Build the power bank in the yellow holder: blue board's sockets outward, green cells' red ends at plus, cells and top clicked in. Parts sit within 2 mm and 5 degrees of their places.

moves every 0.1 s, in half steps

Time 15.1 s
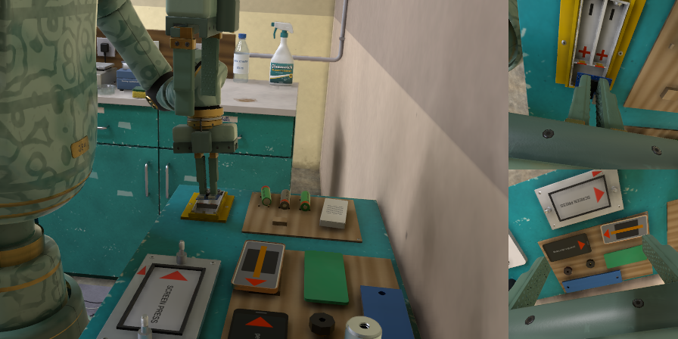C520 R484536407501600500513500599110e455486340 L482595476509599488599490491009e450560546

hold
hold
hold
L498508500500502500500
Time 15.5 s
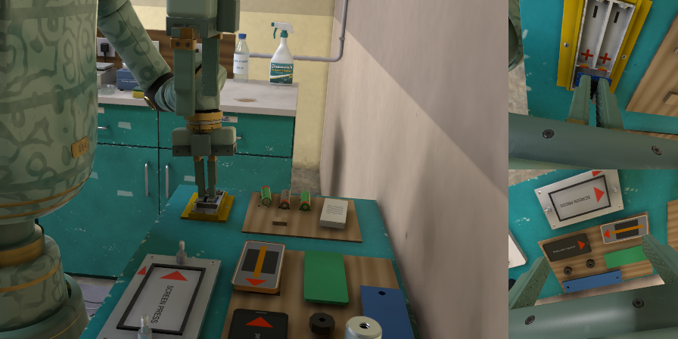C520 R484536407501600500513500599110e455486340 L481596476508599488599491492009e450560546

L498518500
L500516500500502498500
L500510500
L496504502
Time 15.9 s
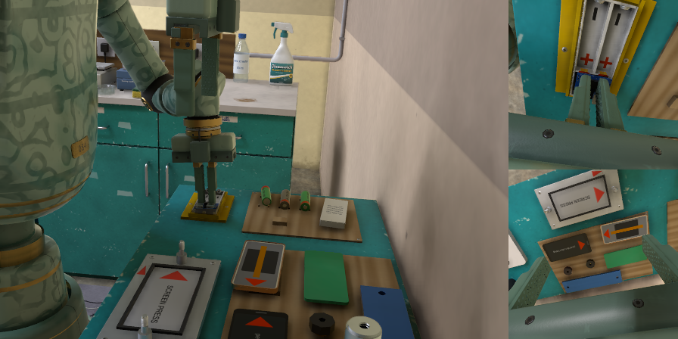C520 R484536407501600500513500599110e455486340 L481599476509599488599490490009e448561546

L496502504
L496500504
L496502504
L496504504502500502500
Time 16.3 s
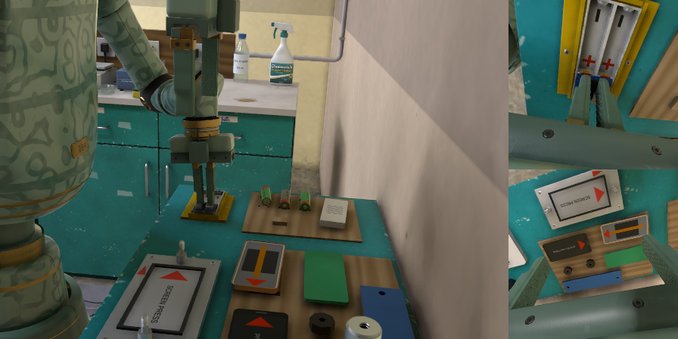C520 R484536407501600500513500599110e455486340 L481599476509599487599490491009e447561547

L498508504506500504500
L498510502510500508500
L500510500516500510500
L500508498516500510500
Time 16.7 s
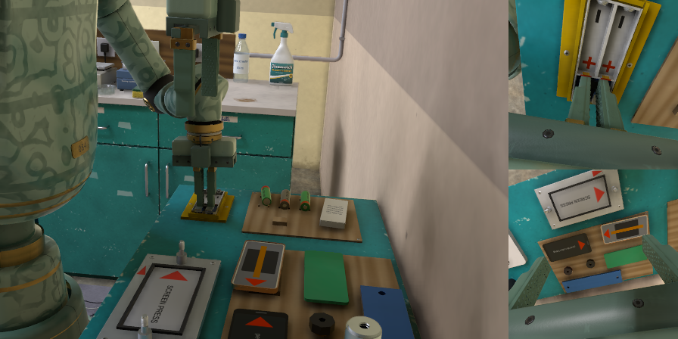C520 R484536407501600500513500599110e455486340 L481601476504600494599495490009e450561544

L502506498512500508500
L500504500506500504500
L500502500
hold
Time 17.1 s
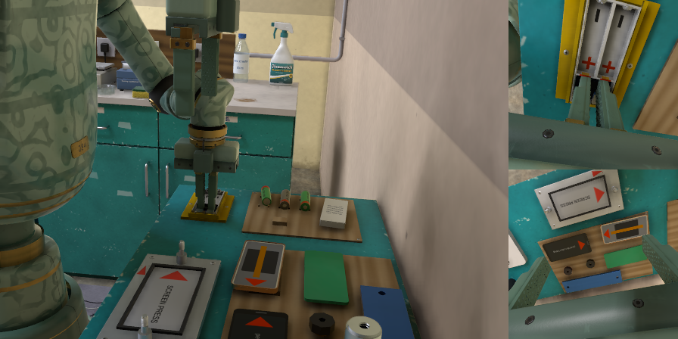C520 R484536407501600500513500599110e455486340 L481602476501600500600499490009e454561541

hold
L500502500500500500506
hold
hold
